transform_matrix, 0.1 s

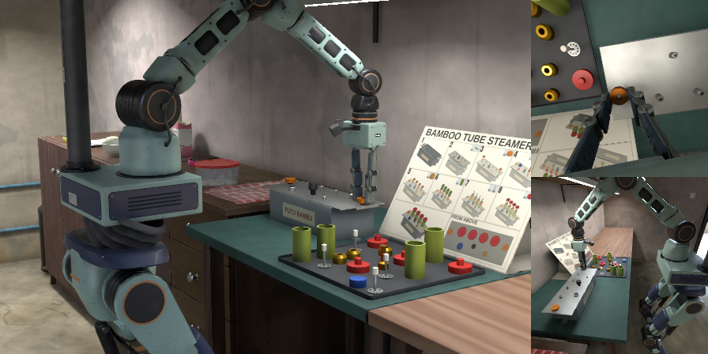R 591 -37 898, 0 1 -100, -8 100 1, 30. Base. Camera -650 -1540 1283, 53 83 -17, 84 -54 -1
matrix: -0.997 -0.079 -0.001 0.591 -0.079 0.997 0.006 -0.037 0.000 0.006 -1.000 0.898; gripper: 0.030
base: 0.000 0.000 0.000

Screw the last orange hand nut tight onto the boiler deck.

matrix: -1.000 0.008 0.000 0.590 0.008 1.000 0.006 -0.036 0.000 0.006 -1.000 0.898; gripper: 0.025
